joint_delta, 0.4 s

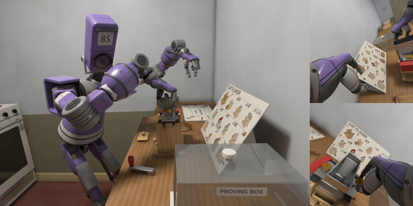R joints 115 26 -58 108 64 -93 43, 522 1 215, 5 0 -100, 87 50 4, 11, tips 15 28 124, 15 63 125, 7 45 62, -10 42 56. L joints 147 80 -79 103 102 -77 2, 487 339 317, 18 -8 -98, -89 41 -20, 20, tips 15 -22 124, 16 -71 126, 6 -43 74, -10 -40 66. Torso joints 370. Base. Camera 911 -657 437, -55 79 -25, 83 56 -6

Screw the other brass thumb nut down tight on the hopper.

R487504495508490508504489t501515496i502487496m500500500r500500500 L500500500500500500500499t499500500i500500500m500500500r500500500 B500500500
